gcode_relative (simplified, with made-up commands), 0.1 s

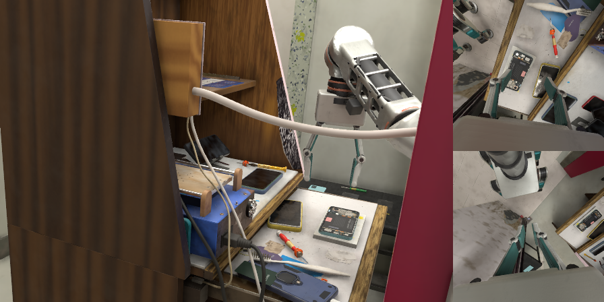R 316 50 311, 0 -1 -100, 0 100 -1, 20. L 489 487 89, 0 0 -100, 62 78 0, 84. Camera -190 1132 387, 84 -47 -28, -47 -88 7

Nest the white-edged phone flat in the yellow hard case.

M2
